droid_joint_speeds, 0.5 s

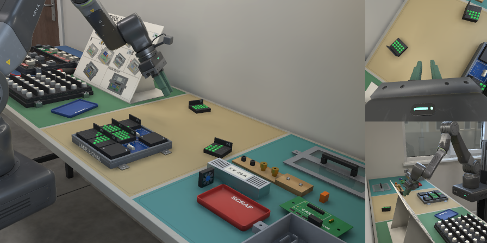R joints -12 50 84 -43 45 109, 669 -28 918, 25 -45 -86, -90 -43 -4, 22. Torso joints 470. Base. Camera -304 -827 1327, 74 56 -38, 62 -79 5

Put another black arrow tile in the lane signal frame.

[0.16, 0.31, -0.63, 0.27, -0.35, -1.45, 0.80, 0.000, 0.000, 0.000, 0.000]
